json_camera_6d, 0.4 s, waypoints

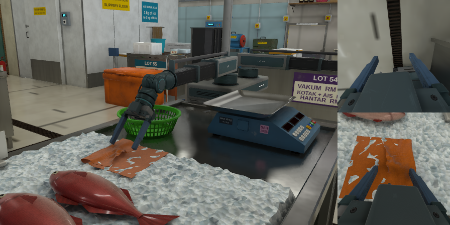R -143 98 965, -38 83 -40, -85 -14 51, 80. L 1124 7 1607, -1 96 26, -58 21 -79, 80. Camera 1168, 1 -97 -26
{"right": {"position": [-0.143, 0.098, 0.965], "rotation": [-0.368, -0.531, -0.763, -0.848, -0.144, 0.509], "gripper": 0.080}, "left": {"position": [1.124, 0.007, 1.607], "rotation": [0.814, 0.161, -0.559, -0.581, 0.210, -0.786], "gripper": 0.080}}

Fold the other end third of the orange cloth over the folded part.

{"right": {"position": [-0.081, 0.103, 0.921], "rotation": [-0.351, -0.561, -0.750, -0.853, -0.138, 0.503], "gripper": 0.040}, "left": {"position": [1.124, 0.007, 1.607], "rotation": [0.814, 0.160, -0.559, -0.581, 0.209, -0.786], "gripper": 0.080}}
